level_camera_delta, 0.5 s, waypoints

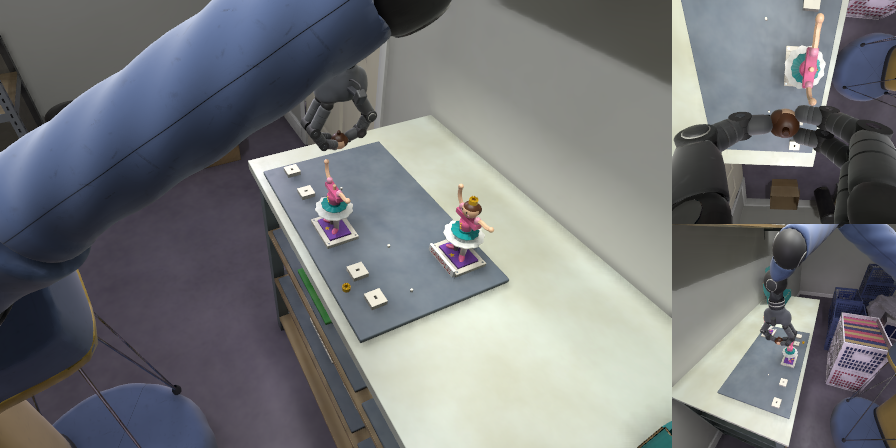R 13 555 837, -1 100 -1, -91 -1 -42, 24, tips 0 -24 158, 15 22 160, -15 23 160. Camera 764, 1 69 72, 100 -1 0

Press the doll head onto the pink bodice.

R492514431499501500485t500512494i500489495m500489495
